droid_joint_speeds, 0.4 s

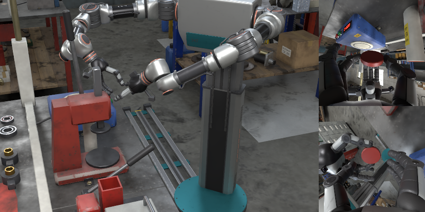R joints 85 60 -97 82 -50 71 -80, 565 -281 254, -7 63 -77, -1 -78 -63, 74, tips 0 -48 144, 23 45 146, 0 44 147, -23 45 146. L joints 92 -1 -121 69 -23 24 23, 565 -245 227, -1 -76 -65, 100 -1 0, 49, tips 0 35 145, 23 -79 144, 0 -32 146, -23 -77 145. Torso joints 862. Base. Camera 2053 643 1074, -80 -38 -46, -43 90 0

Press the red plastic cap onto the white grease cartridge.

[-0.04, -0.04, 0.00, 0.00, -0.01, -0.06, 0.01, 0.41, 0.000, 0.000, 0.000, 0.000, 0.000, 0.000, 0.000, 0.000, 0.000, 0.000, 0.000, 0.000, 0.00, 0.00, 0.00, 0.00, 0.00, 0.00, 0.00, 0.73, 0.000, 0.000, 0.000, 0.000, 0.000, 0.000, 0.000, 0.000, 0.000, 0.000, 0.000, 0.000, 0.000, 0.000, 0.000, 0.000]
